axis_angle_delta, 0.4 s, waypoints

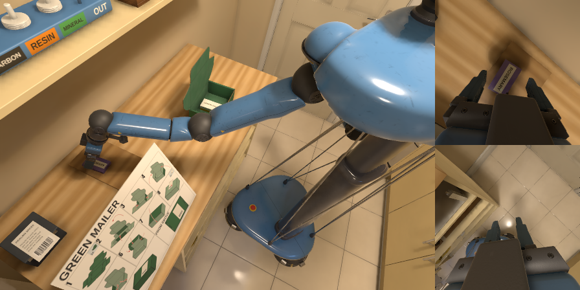R 432 -285 -9, 42 0 -91, 2 -100 1, 36. L 358 876 79, 17 40 -90, 93 -37 1, 88. Base. Camera -259 714 889, 48 -31 -82, -43 -90 9

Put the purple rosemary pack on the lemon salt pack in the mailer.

right position: 0.0 0.0 0.0
left position: 1.0 0.0 -4.6; rotation: 0.92 0.29 0.27 0.8
base: 0.0 0.0 0.0
